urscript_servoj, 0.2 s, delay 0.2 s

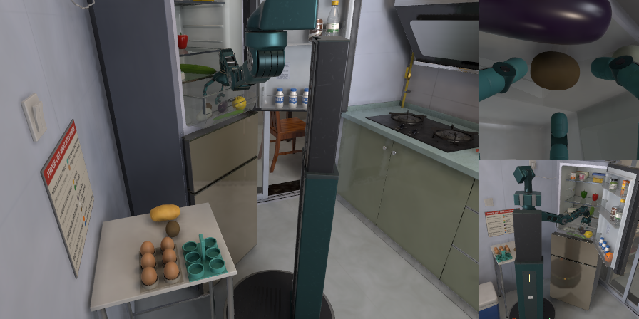R joints 67 64 50 -2 -85 -130, 393 -555 1136, 44 16 -88, 26 92 30, 67, tips 0 -41 152, 36 21 153, -37 21 152. Torso joints 767. Base. Camera 16 1031 1529, 14 -90 -42, -99 -14 -2
servoj([1.1618, 1.1201, 0.8767, -0.0265, -1.4806, -2.2630])
rq_move(139)
set_thumb([0.000, -0.041, 0.152])
set_index([0.036, 0.021, 0.153])
set_middle([-0.037, 0.021, 0.152])
set_torso([0.767])
set_base([0.000, 0.000, 0.0000])

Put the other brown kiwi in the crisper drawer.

servoj([1.2431, 1.0699, 1.1457, 0.3036, -1.7154, -2.3691])
rq_move(133)
set_thumb([0.000, -0.043, 0.152])
set_index([0.037, 0.021, 0.153])
set_middle([-0.038, 0.021, 0.152])
set_base([0.000, 0.000, -0.0001])
